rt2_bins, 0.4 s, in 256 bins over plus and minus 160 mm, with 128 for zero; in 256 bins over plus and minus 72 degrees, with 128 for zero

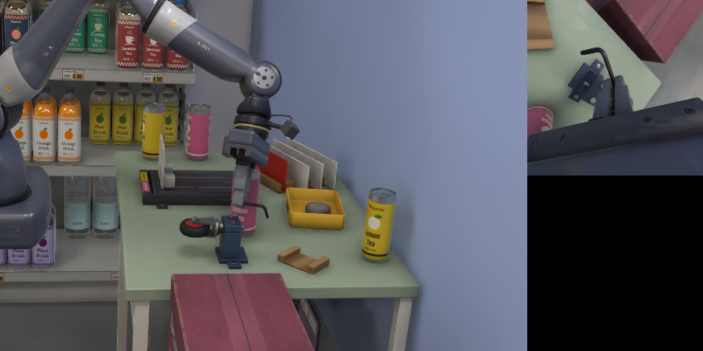R 524 -219 126, -18 -42 -89, -46 -76 45, 4. Base. Camera 264 -1683 712, 19 92 -34, 98 -17 8

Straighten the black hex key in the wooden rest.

0 188 126 101 169 108 100 255 128 128 128
